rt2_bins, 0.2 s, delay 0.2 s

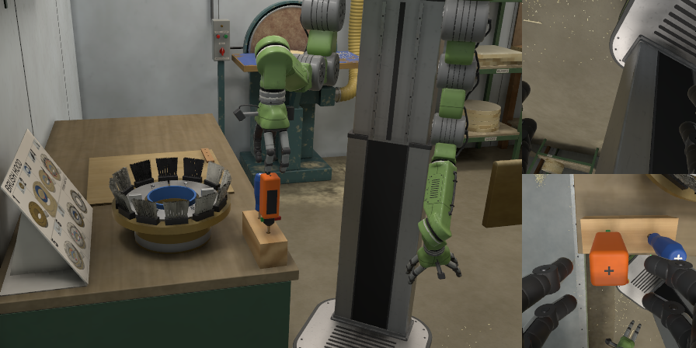R 546 -151 1101, 0 -1 -100, -75 -66 1, 59, tips 18 -37 147, 18 38 147, -18 38 147, -18 -38 147. L 88 215 643, -53 0 -85, 36 -90 -23, 126, tips 18 74 147, 18 -74 147, -18 -74 147, -18 74 147. Base. Camera 1703 363 1577, -84 -39 -37, -43 90 2

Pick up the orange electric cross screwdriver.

0 128 128 112 130 127 126 135 128 128 128 128 128 128 128 128 128 128 128 128 128 128 128 128 128 128 0 128 128 128 128 128 128 128 128 128 128 128 128 128 128 128
